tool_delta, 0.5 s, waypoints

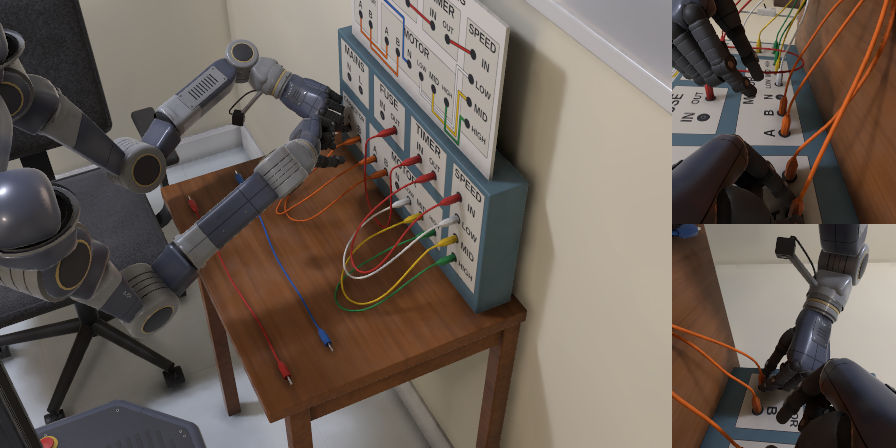R -38 1003 1259, 67 60 44, -41 -21 89, 11, tips 15 28 125, 16 65 125, 6 44 74, -10 40 66, -21 39 59. L -24 1043 1394, 72 65 24, -48 21 85, 3, tips 16 -34 125, 17 -57 126, 7 -45 63, -10 -43 56, -22 -42 51. Base. Camera 1120, -2 69 73, 100 3 0

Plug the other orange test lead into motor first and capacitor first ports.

R500500500501500499499t501501499i500500499m500500500r500500500l500500500 L519504486507498506508t500505499i499493499m500502507r500501504l500502504 B500500500
